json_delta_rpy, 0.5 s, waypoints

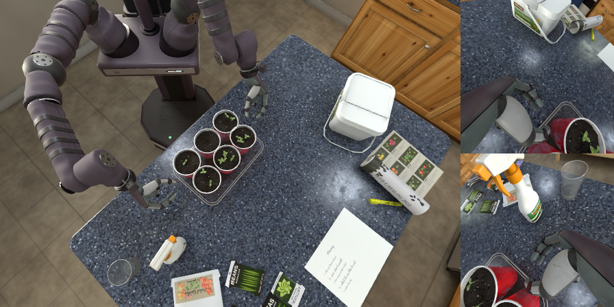R 748 134 99, -25 75 -61, 75 -25 -62, 37, tips 15 16 140, 24 69 140, 6 68 140, -9 32 70, -23 32 63. L 473 435 108, 75 -23 -62, 23 -78 58, 38, tips 15 -15 140, 23 -68 140, 6 -68 140, -9 -32 70, -22 -31 63. Camera 877 297 834, -32 6 -94, 6 100 4

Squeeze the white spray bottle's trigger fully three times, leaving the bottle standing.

{"right": {"position": {"x": -60.5, "y": -111.5, "z": 34.6}, "rotation": {"roll": 0.4, "pitch": 2.6, "yaw": -7.7}, "grip": 0.61, "thumb": {"thumb_x": 0.0, "thumb_y": -16.5, "thumb_z": -0.2}, "index": {"index_x": -0.1, "index_y": 16.3, "index_z": -0.2}, "middle": {"middle_x": 0.0, "middle_y": 16.0, "middle_z": -0.1}, "ring": {"ring_x": 0.0, "ring_y": 0.0, "ring_z": 0.1}, "little": {"little_x": 0.0, "little_y": 0.0, "little_z": 0.1}}, "left": {"position": {"x": 47.9, "y": 13.1, "z": 87.9}, "rotation": {"roll": 18.1, "pitch": 1.3, "yaw": -14.2}, "grip": 1.00, "thumb": {"thumb_x": 0.0, "thumb_y": 38.3, "thumb_z": -1.6}, "index": {"index_x": 0.0, "index_y": -39.3, "index_z": 0.3}, "middle": {"middle_x": 0.0, "middle_y": -39.5, "middle_z": 0.3}, "ring": {"ring_x": 0.0, "ring_y": 0.2, "ring_z": -0.5}, "little": {"little_x": -0.1, "little_y": -0.7, "little_z": -0.7}}}
